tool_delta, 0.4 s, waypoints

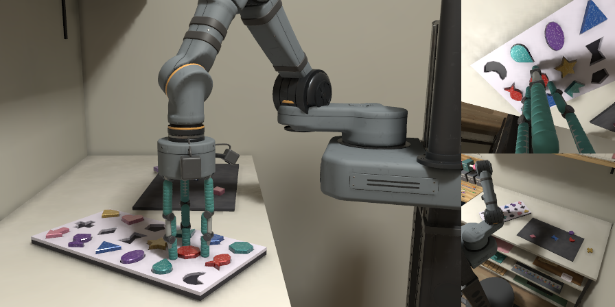R -77 345 825, 0 100 0, -95 0 32, 50. Base. Camera 1197, 0 20 98, 100 0 0

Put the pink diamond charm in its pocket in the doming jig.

R498501489500500500497 B500500500
